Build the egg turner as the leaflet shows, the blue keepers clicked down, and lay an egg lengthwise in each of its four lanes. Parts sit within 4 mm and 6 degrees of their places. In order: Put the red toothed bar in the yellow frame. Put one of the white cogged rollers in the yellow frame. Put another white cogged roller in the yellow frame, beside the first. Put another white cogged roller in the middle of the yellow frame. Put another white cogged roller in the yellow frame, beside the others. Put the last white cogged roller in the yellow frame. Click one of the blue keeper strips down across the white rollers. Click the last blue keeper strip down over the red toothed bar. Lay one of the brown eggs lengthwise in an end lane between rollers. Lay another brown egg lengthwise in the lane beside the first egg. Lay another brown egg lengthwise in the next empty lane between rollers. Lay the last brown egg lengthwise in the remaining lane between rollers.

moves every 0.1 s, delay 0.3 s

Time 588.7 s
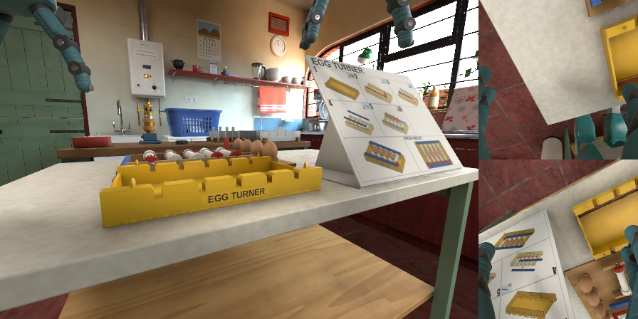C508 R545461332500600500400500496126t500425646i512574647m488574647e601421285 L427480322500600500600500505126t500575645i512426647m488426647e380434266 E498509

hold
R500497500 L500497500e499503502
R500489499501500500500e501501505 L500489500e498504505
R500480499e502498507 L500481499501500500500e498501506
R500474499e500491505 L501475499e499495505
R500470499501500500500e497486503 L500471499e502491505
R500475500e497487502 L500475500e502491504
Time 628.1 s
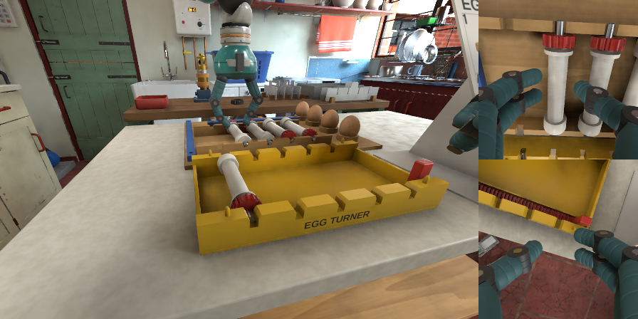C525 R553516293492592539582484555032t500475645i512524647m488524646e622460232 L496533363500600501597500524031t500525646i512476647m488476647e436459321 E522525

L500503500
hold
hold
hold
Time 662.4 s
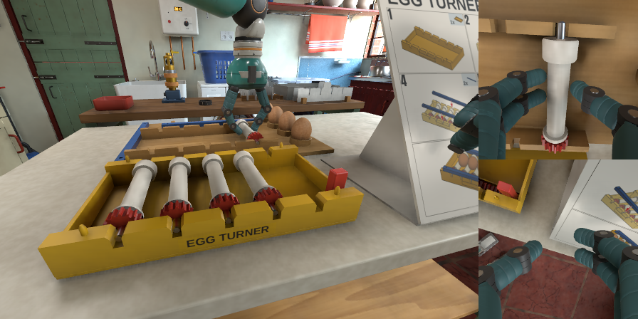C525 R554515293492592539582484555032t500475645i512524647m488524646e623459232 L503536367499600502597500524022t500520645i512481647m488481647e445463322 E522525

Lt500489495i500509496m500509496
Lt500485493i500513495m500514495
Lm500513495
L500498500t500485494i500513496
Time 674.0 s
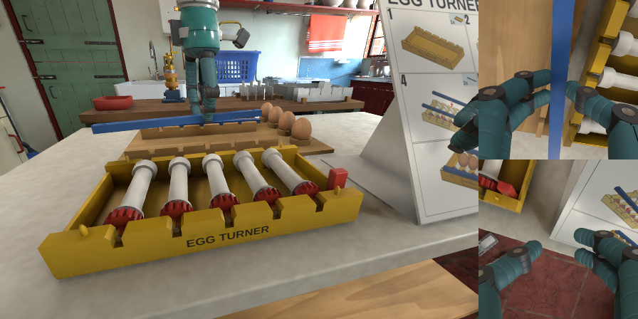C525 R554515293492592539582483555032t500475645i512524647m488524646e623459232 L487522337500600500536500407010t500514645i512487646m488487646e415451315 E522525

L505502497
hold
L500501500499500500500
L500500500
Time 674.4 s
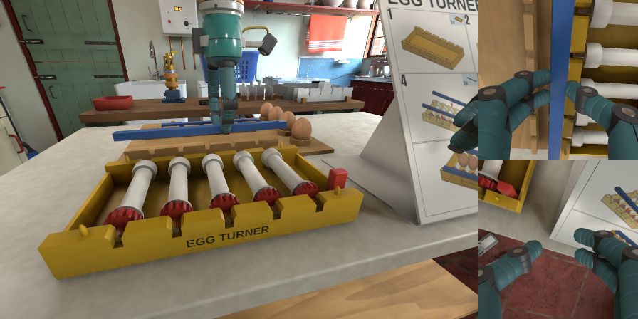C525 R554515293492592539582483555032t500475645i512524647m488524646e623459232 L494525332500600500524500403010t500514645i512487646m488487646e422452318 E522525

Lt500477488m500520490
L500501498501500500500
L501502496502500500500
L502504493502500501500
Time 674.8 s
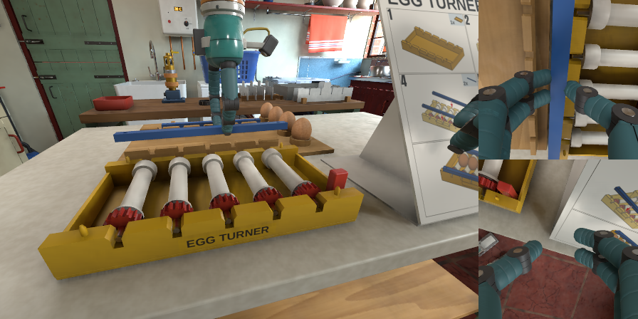C525 R554515293492592539582484555032t500475645i512524647m488524646e623459232 L494525332500600499524500403010t500514645i512487646m488487646e423452318 E522525

L504505490503500501500
L504507490503500501500
L502508492
L501508496
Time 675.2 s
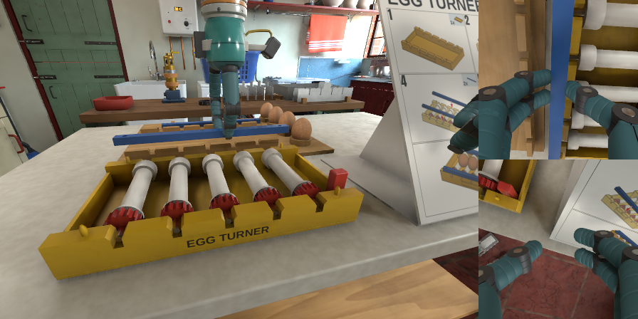C525 R554515293492592539582483555032t500475645i512524647m488524646e623459232 L495527330499600502524502403010t500514645i512487646m488487646e423452318 E522525

L500509498
L500510500
L500511500
L501511500
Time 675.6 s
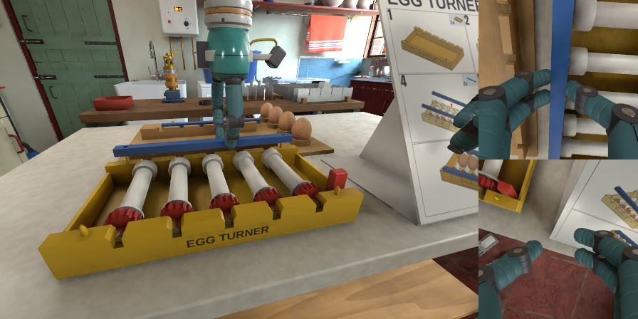C525 R554515293492592539582483555032t500475645i512524647m488524646e623459232 L496530327499600504524504403010t500514645i512487646m488487646e425453319 E522525

L501512500
L501515500
L501515500t500477488i500521491m500519492
L501515500
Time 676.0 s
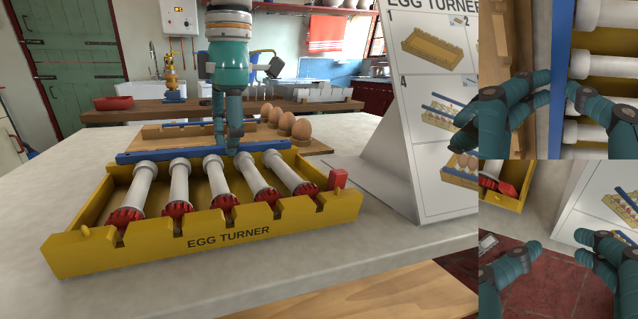C525 R554515293492592539582483555032t500475645i512524647m488524646e624459232 L495533327499600505524505403009t500513644i512487646m488487646e425455319 E522525

hold
L501514500
L501511500
L501507500
L501502500
L501499500
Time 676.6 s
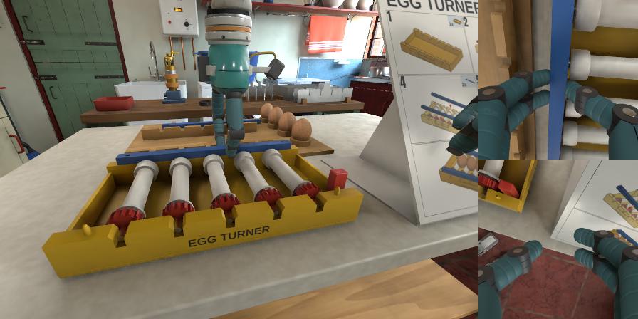C525 R554516293492592539582483555032t500475645i512524647m488524646e624459233 L496533327499600505524505403009t500513644i512487646m488487645e425455320 E522525

L501497500
L501496500
L501496500
hold
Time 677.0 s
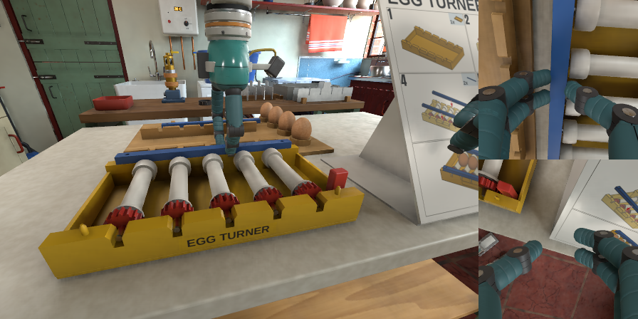C525 R554515293492592539582484555032t500475645i512524647m488524646e623459232 L495532327498600504524505403010t500514644i512487646m488487646e425455319 E522525

hold
hold
L500501500t500487494i500510496m500510496
L500502500t500499500i500500501m500500501
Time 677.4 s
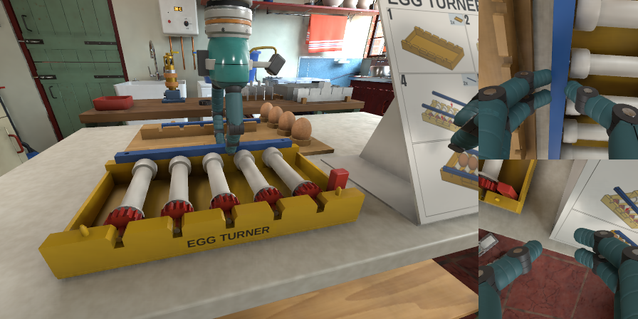C525 R554515293492592539582483555032t500475645i512524647m488524646e623459232 L495532327498600504524505403010t500514644i512487646m488487646e425455319 E522525

Lt500501500i500499500m500499500
L500498500t500503500i500498500m500498500
L500497500t500503499i500497499m500497499
L500495500t500503499i500497499m500497499
L500495499t500502500i500496500m500497500
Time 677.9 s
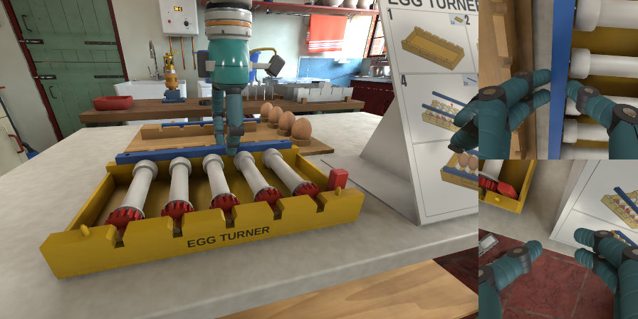C525 R554515293492592539582483555032t500475645i512524647m488524646e623459232 L495532327499600504524505403013t500516645i512486647m488485647e425455319 E522525

L500493500t500502500m500497500
L499488504t500502501i500497500
L497482510
L493481521i500499500m500499501
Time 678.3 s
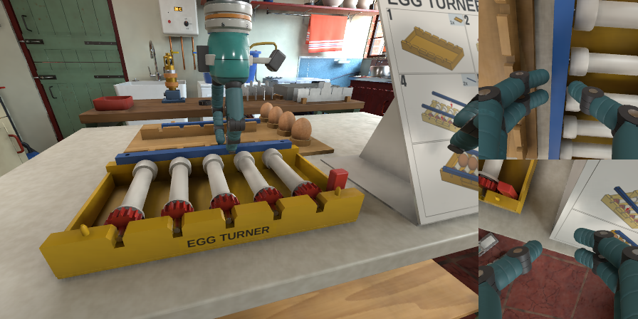C525 R554515293492592539582483555032t500475645i512524647m488524646e623459232 L495530327499600504524504403019t500519644i512482646m488482646e424454319 E522525

L489484532499500500500e494493497
L486490543e495497498
L483495551499501500500e498502500
L482499554499501499500
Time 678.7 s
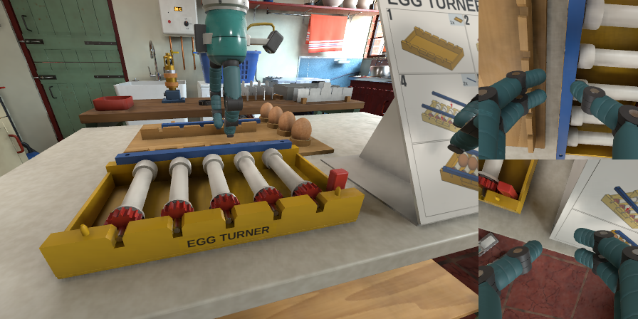C525 R554515293492592539582483555032t500475645i512524647m488524646e623459232 L494523332499600504524504403024t500521645i512480646m488480646e423451318 E522525

L482501555499500499500
L483500555
L483503553500500500500
L483505550500500500500
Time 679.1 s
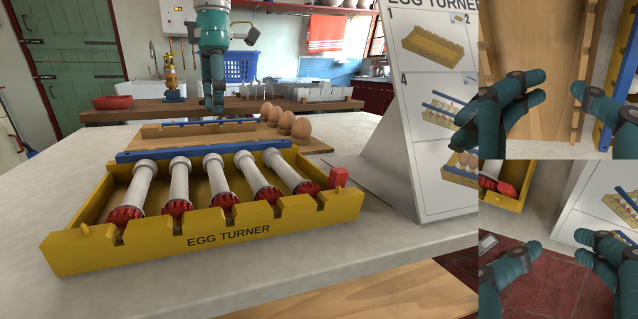C525 R554515293492592539582484555032t500475645i512524647m488524646e624459233 L487520352499600502523502403024t500521645i512480646m488480647e422452318 E522525

L485507546500500500500
L489507538500500500500
L492507528
L495506517
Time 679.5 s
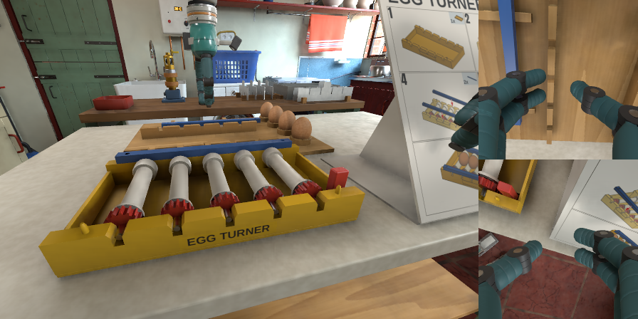C525 R554515293492592539582483555032t500475645i512524647m488524646e623459233 L479521375500600500524500403024t500521645i512480646m488480647e429457320 E522525

L497503509
hold
hold
hold
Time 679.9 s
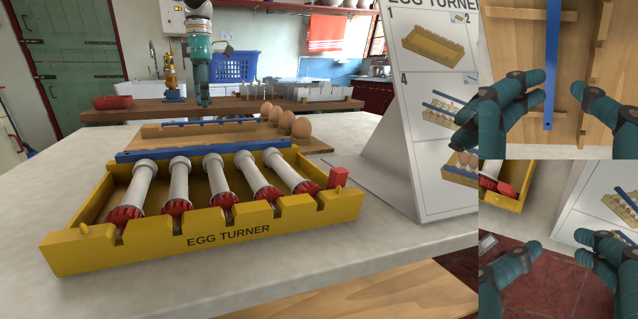C525 R554515293492592539582483555032t500475645i512524647m488524646e623459232 L475524387500600500524500403024t500521645i512480646m488480647e440462322 E522525

L500504501500501500500
L500510502501502500500
L500518502501502500500
L500522502
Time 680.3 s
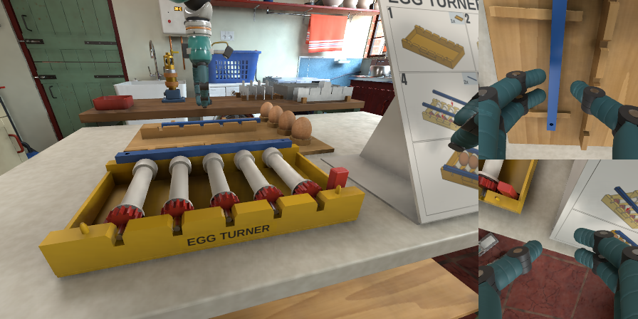C525 R554515293492592539582483555032t500475645i512524647m488524646e623459233 L475524388500600500523500403024t500521645i512480646m488480647e441462322 E522525

L500523502500501500500
L501521501
L501515500
L500508500
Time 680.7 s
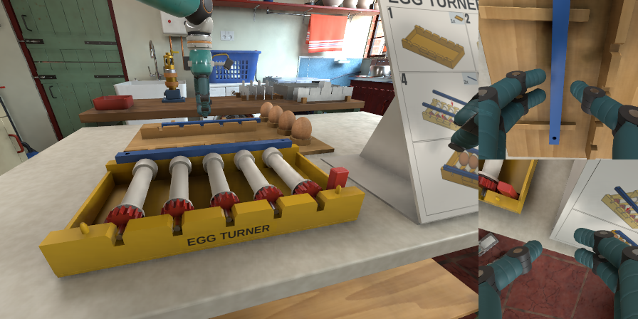C525 R554515293492592539582484555032t500475645i512524647m488524646e624459232 L475532389500600501521501402024t500521645i512480646m488480647e442466322 E522525

hold
hold
L500500500
hold
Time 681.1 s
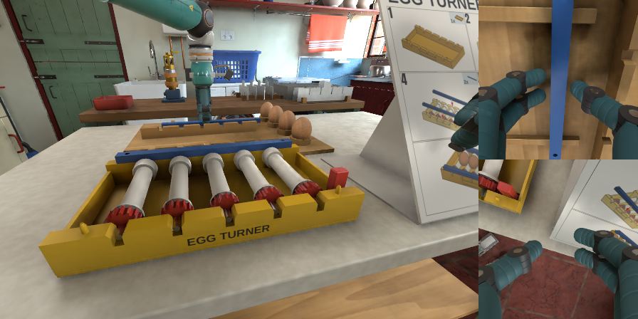C525 R554515293492592539582483555032t500475645i512524647m488524646e623459232 L475538389500600501521501402024t500521645i512480646m488480647e443469322 E522525

Lt500496500i500504500m500505499
Lm500506499
Lt500496500i500505500m500506500
Lt500496500i500505500m500505500
Lt500496500i500505500m500504500
Lt500501500i500505500m500501500
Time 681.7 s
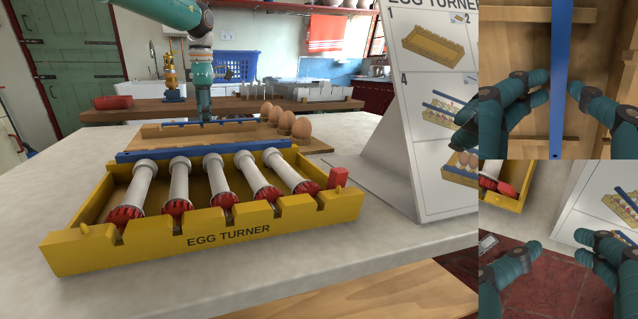C525 R554515293492592539582484555032t500475645i512524647m488524646e623459232 L475538389500600501521501402017t500518645i512483646m488484646e443469322 E522525

Lt500495498i500503498m500504498
Lt500485493i500510495m500511495
Lt500475488i500516492m500518492
Lt500474487i500518492m500519492
Lt500476487m500519491
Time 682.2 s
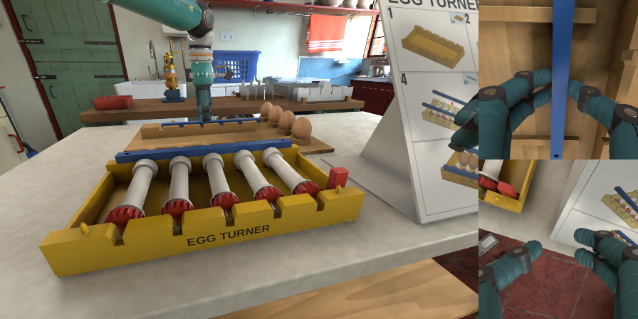C525 R554515293492592539582484555032t500475645i512524647m488524646e623459232 L475538389500600501521501402013t500517646i512487647m488486647e443469322 E522525

L500497500i500519492
L500492500t500477488m500520491
L500484499500499500500
L501477496500496500500
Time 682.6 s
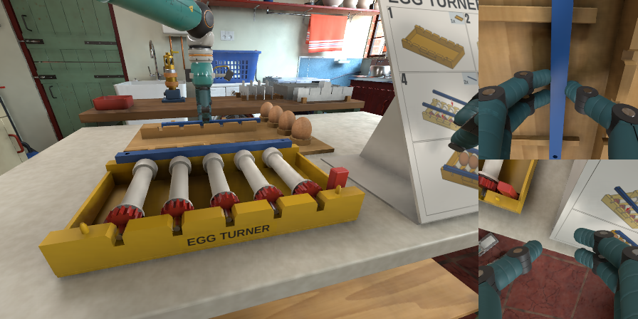C525 R554515293492592539582484555032t500475645i512524647m488524646e623459232 L475538389500600501521501402010t500514645i512487646m488487646e443469322 E522525

L503471489500490500500
L505470479500482500500
L508476468500472500500e471474494
L510484460500464500500
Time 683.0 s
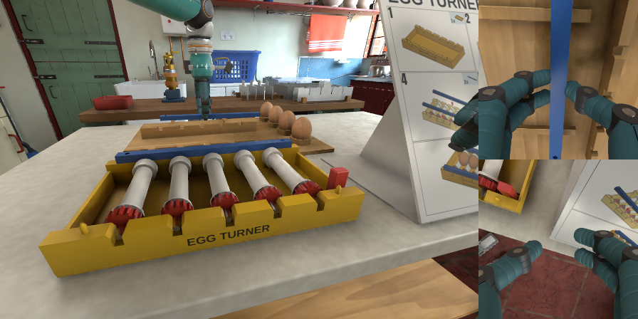C525 R554515293492592539582484555032t500475645i512524647m488524646e623459232 L475531389500600501523501403010t500514644i512487646m488487646e441466322 E522525

L512492455499459500500
L513498452499457500500
L513500452499457500500
L513500453499457500500
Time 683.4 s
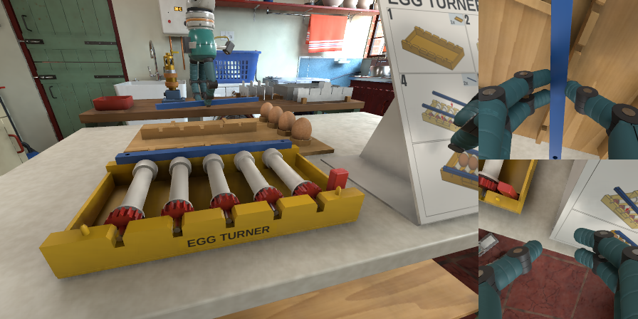C525 R554515293492592539582483555032t500475645i512524647m488524646e623459232 L479521376499600502558502418010t500514644i512487646m488487646e429456320 E522525

L513500452499457500500e491489495
L513499453500457500500e494486495
L513499453500456500500
L512500453499456500500
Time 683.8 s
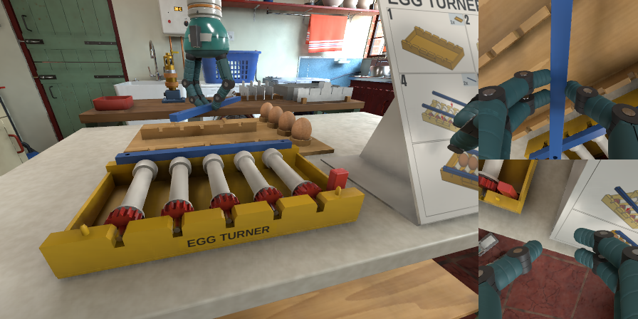C525 R554515293492592539582484556032t500475645i512524647m488524646e623459232 L484521355499600501595501469010t500514644i512487646m488487646e422451318 E522525

L512500452499456500500
L512500453500457500500
L513500453500457500500e510490500
L513500453500457500500e514488501
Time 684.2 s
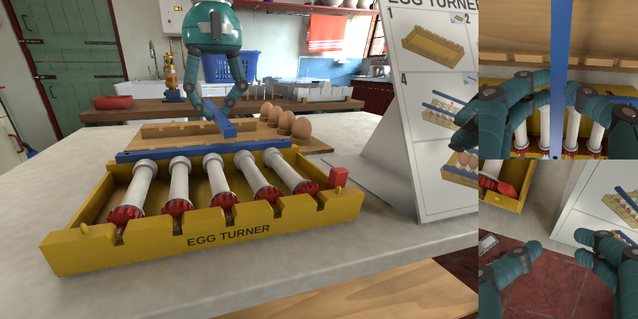C525 R554515293492592539582484555032t500475645i512524647m488524646e623459232 L490521335499600500595501532010t500514644i512487646m488487646e420446316 E522525

L513500453500457500500e517490501
L513502454500457500500e520491502
L512505455500458500500e524493503
L511507458500461500500e526495503
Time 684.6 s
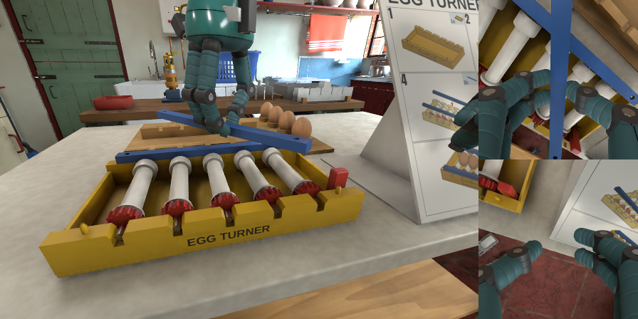C525 R554515293492592539582483555032t500475645i512524647m488524646e623459232 L496521314499600500557500582010t500514644i512487646m488487646e424442316 E522525

L510508464500468500500e526496502
L508507473500477500500e522497501
L505506482499486499500e514499500
L502504490499493500500e507499501
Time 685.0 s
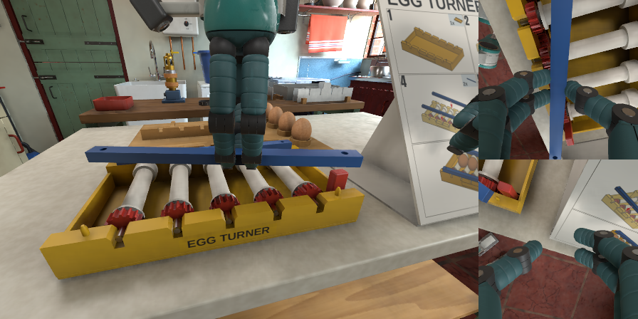C525 R554516293492592539582484556032t500475645i512524647m488524646e623459232 L501523295500600500500500600010t500514644i512487646m488487646e435439317 E522525

Le503500500
L500500500500500500500
hold
hold
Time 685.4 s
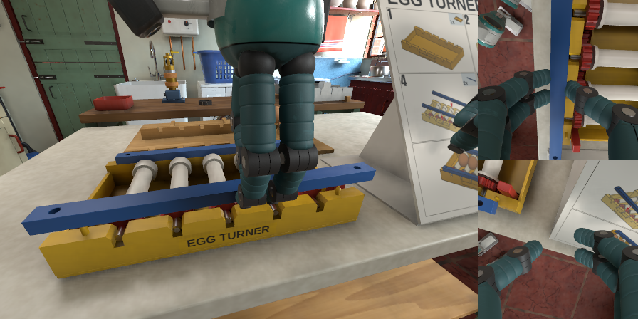C525 R554515293492592539582484555032t500475645i512524647m488524646e623459232 L503525286500600500477500597010t500514644i512487646m488487646e442438317 E522525

L500501502499500500500
L499503505498500500500
L499505509497501500500
L498507510497501500500
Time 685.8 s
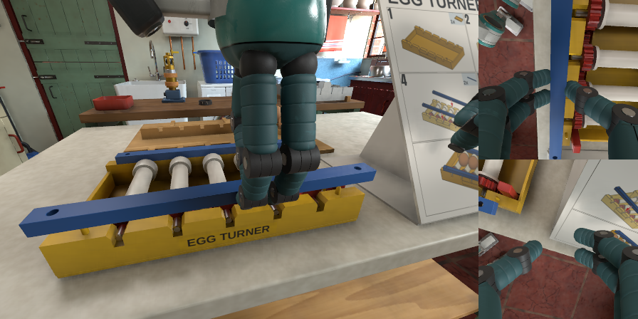C525 R554515293492592539582483555032t500475645i512524647m488524646e623459232 L503525286500600500477500597010t500514644i512487646m488487646e442438317 E522525

L498508508
L499508505
L500508502i500520491
L500509501
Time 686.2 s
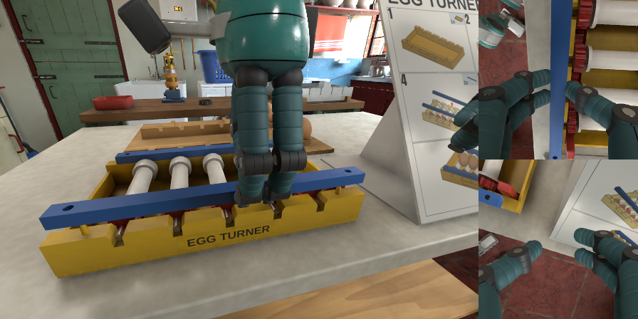C525 R554515293492592539582484555032t500475645i512524647m488524646e623459232 L503528289500600496478504597010t500514644i512487646m488487646e439441318 E522525

L500510500
L500510500
L500510500
L500513500
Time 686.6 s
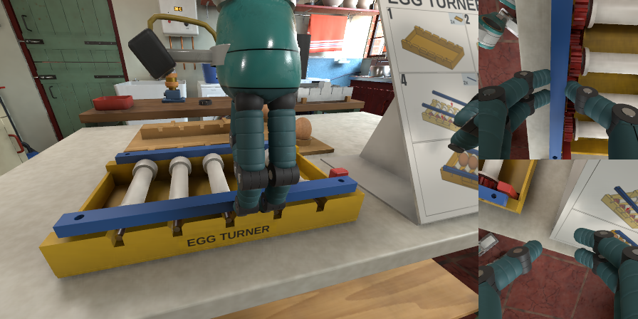C525 R554515293492592539582484555032t500475645i512524647m488524646e623459232 L503532290500600496478504597010t500514644i512487646m488487646e439443318 E522525

L500514500t500477488i500518492
L500515500
hold
hold
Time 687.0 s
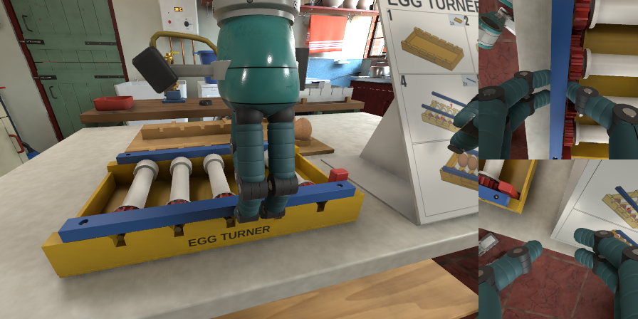C525 R554515293492592539582483555032t500475645i512524647m488524646e624459233 L503533291501600496478504597009t500514644i512487645m488488645e440445319 E522525

L500512500
L500508500
L500504500
L500499500
L500497500
L500495500
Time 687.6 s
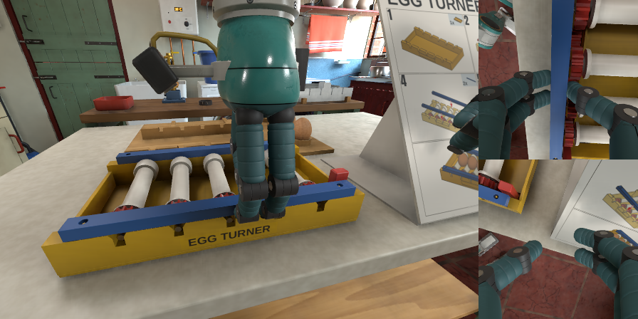C525 R554515293492592539582484555032t500475645i512524647m488524646e624459233 L503533291500600496478504597009t500514644i512488645m488488645e440445319 E522525

hold
hold
hold
L500500499
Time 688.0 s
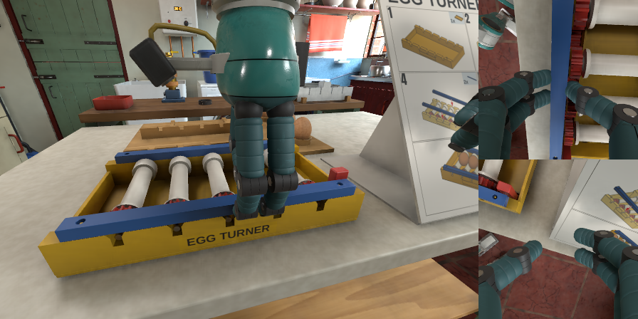C525 R554515293492592539582484555032t500475645i512524647m488524646e623459232 L502532290500600496478504597010t500515644i512487645m488488646e439444319 E522525

L500501499
L499504499
L499506499499500500500
L498508499
L497511499
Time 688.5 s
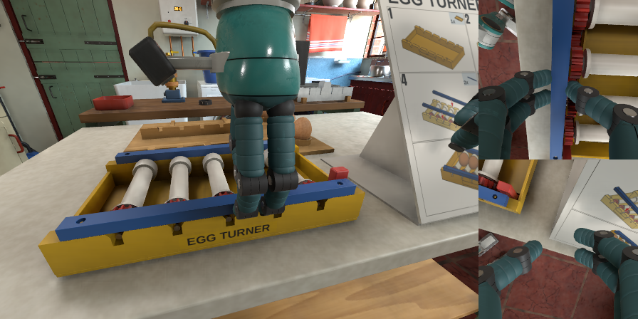C525 R554515293492592539582483555032t500475645i512524647m488524646e623459232 L503532290500600496478504597010t500515644i512487645m488488646e439445319 E522525

L497512499e503503501
L497513499
hold
L497512499
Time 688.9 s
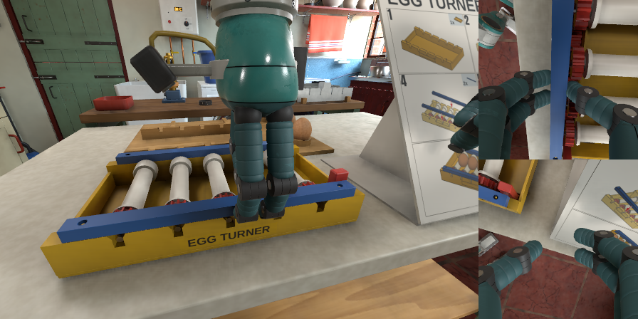C525 R554515293492592539582483555032t500475645i512524647m488524646e623459233 L503533290501600496478504597009t500514644i512488645m488488645e439445319 E522525

L497509499
L497506499
L497501499
L497496499
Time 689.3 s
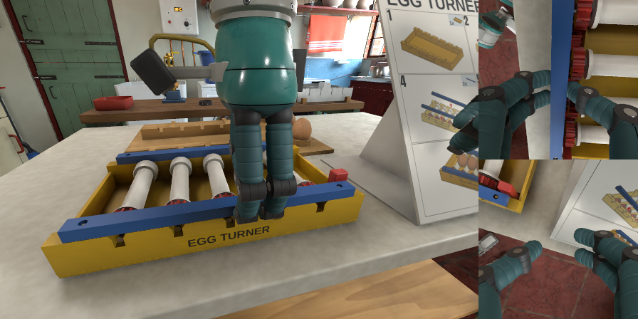C525 R554515293492592539582484555032t500475645i512524647m488524646e623459233 L503534291501600496478504597009t500514644i512488645m488488645e439445319 E522525

L498493500
L499492500
L499494500
hold
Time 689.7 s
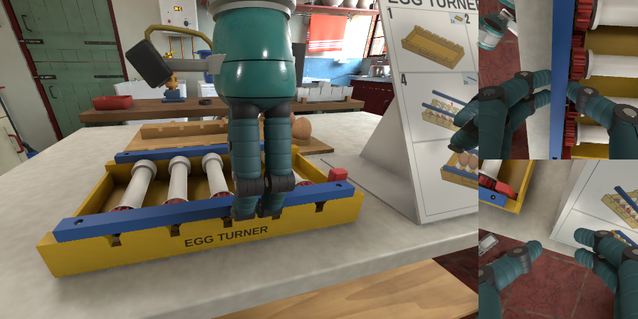C525 R554515293492592539582484555032t500475645i512524647m488524646e623459232 L502532290500600495478505597010t500515644i512487645m488488646e439444319 E522525

hold
hold
L500501500
L500502500
L500503500
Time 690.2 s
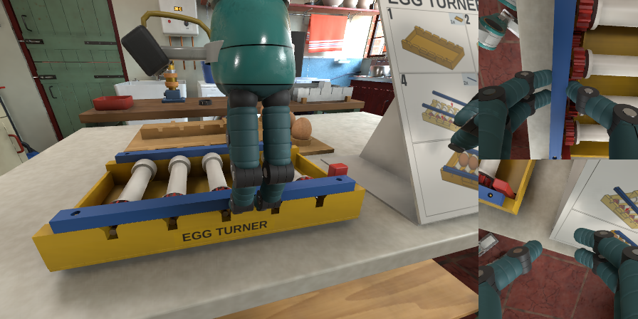C525 R554515293492592539582483555032t500475645i512524647m488524646e623459232 L502531290500600495478505597010t500515645i512488645m488488646e438443318 E522525

L500502500
L500501500
L500500501
hold
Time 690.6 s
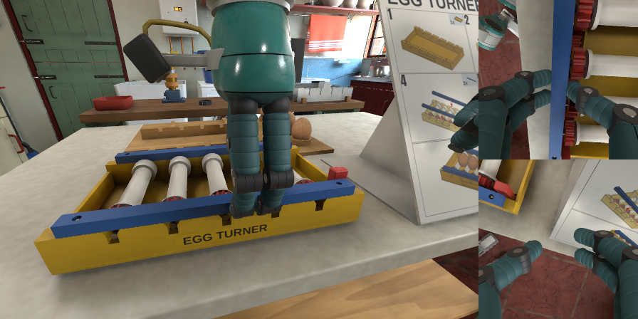C525 R554515293492592539582483555032t500475645i512524647m488524646e623459232 L502532290500600495478505597010t500515644i512488646m488488646e438444318 E522525

hold
Lt500482491i500514494m500515494
Lt500494497i500505498m500505498
Lt500501500i500499500m500499500
Lt500502500i500498500m500498500
Lt500503500i500497500m500498500
Lt500504500i500497499m500497499
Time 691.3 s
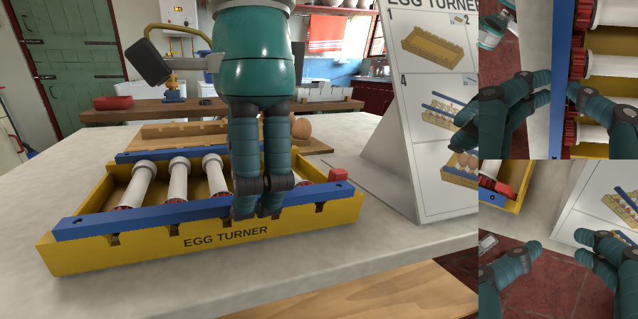C525 R554515293492592539582483555032t500475645i512524647m488524646e623459232 L502532290500600495478505597011t500515645i512486646m488487646e438444319 E522525

Lt500512501i500487500m500487500
Lt500516501i500483501m500481500
Lm500485500
Lt500508500i500492500m500492500
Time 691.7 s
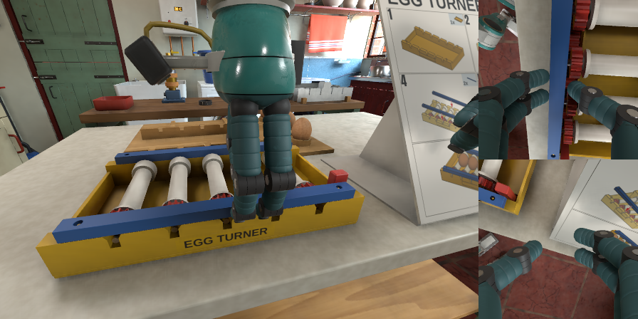C525 R554515293492592539582483555032t500475645i512524647m488524646e623459232 L502532290500600495478505597019t500519645i512483646m488483646e438444319 E522525

hold
Lt500502500
hold
hold
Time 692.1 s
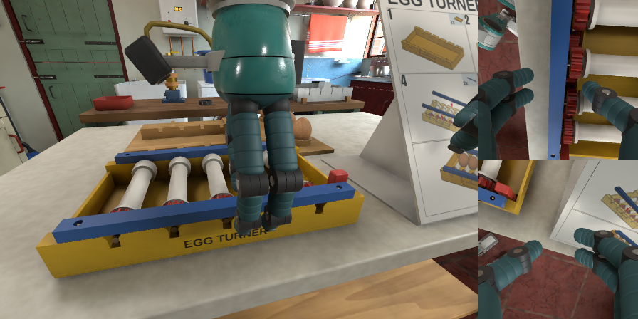C525 R554515293492592539582484555032t500475645i512524647m488524646e623459232 L502532290500600495478505597050t500534646i512467647m488466647e438444319 E522525

L500499500
L500497500
L500495500
L500494500
L500492500
L499487503499503501500
L498482508498508502500
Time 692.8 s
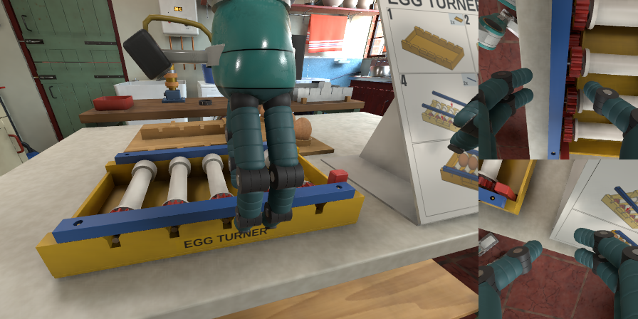C525 R554515293492592539582484555032t500475645i512524647m488524646e623459232 L502531290500600495478505597051t500535646i512466647m488466647e438443318 E522525

L496480517498516505500
L494483525497523509500
L494489532497530512500
L494495537497536513500e518500501
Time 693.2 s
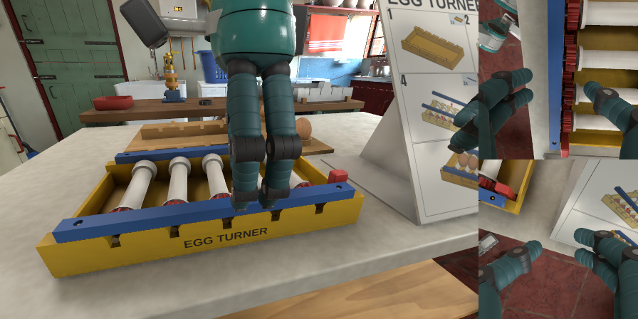C525 R554515293492592539582484555032t500475645i512524647m488524646e623459232 L501525292498600494483506598051t500535646i512466647m488466647e436441317 E522525

L495498538499539514500e525502501
L497500536501539515500e525502501
L500502534503539515500
L503500533505539514500
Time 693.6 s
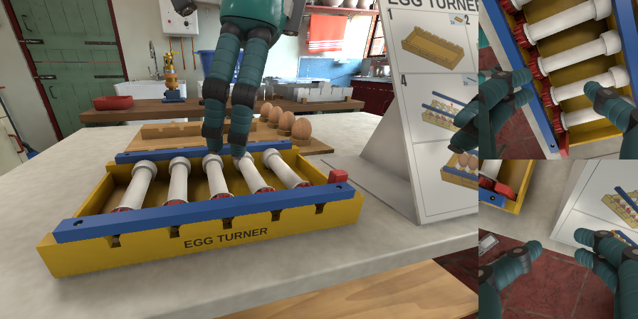C525 R554515293492592539582483555032t500475645i512524647m488524646e623459232 L498520305480598494524511596051t500535646i512466647m488466647e440441317 E522525

L507500530507539513500
L510501527509539512500
L514501525511539510500e518494495
L517501524512539509500
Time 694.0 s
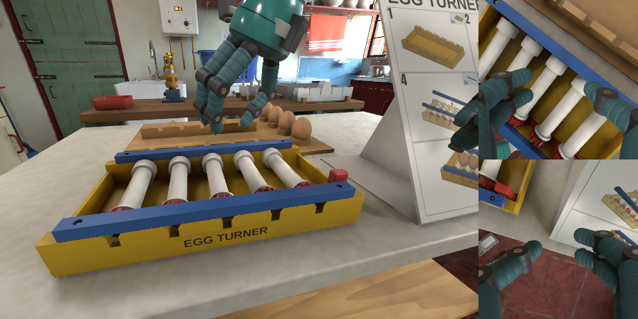C525 R554515293492592539582483555032t500475645i512524647m488524646e623459232 L497520321461591515570519569051t500535646i512466647m488466647e450442318 E522525

L520501522513539507500
L523502519513538505500
L527503518513537503500
L531505518513534501500
